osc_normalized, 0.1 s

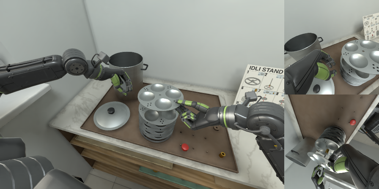R 425 29 1119, 27 96 6, 0 6 -100, 0, tips 15 41 124, 20 52 125, 7 52 125, -10 43 55, -22 42 50. L 433 251 1098, -1 -49 -87, -100 1 0, 12, tips 15 -33 125, 24 -60 125, 6 -60 125, -10 -40 66, -22 -39 59. Base. Camera 99 35 1440, 67 29 -68, 40 -92 0

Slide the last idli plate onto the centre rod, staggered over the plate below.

[0.008, -0.001, -0.025, 0.000, 0.000, 0.000, 1.00, 0.000, 0.000, 0.000, 0.000, 0.000, 0.000, 0.000, 0.000, 0.000, 0.000, 0.000, 0.000, 0.000, 0.000, 0.000, 0.000, 0.000, 0.000, 0.000, 0.000, 0.000, 0.73, 0.000, 0.000, 0.000, 0.000, 0.000, 0.000, 0.000, 0.000, 0.000, 0.000, 0.000, 0.000, 0.000, 0.000, 0.000, 0.000, 0.000, 0.000]
